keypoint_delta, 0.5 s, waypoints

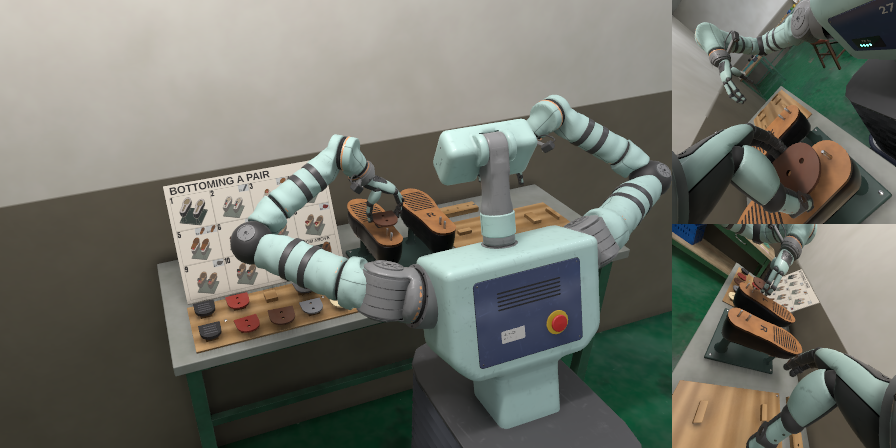R 396 686 1356, 0 100 0, -97 0 26, 81, tips 12 -10 103, 18 88 104, 3 89 105. L 90 715 1241, -1 100 0, -94 -1 -35, 56, tips 13 -4 104, 17 -72 105, 3 -73 105. Base. Camera 913, -2 51 86, 100 4 0

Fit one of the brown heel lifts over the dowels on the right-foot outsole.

R501500500499500500499500500t500500500m500500500 L611501519516501506489500495t501485500i501510499m500505499 B500500500
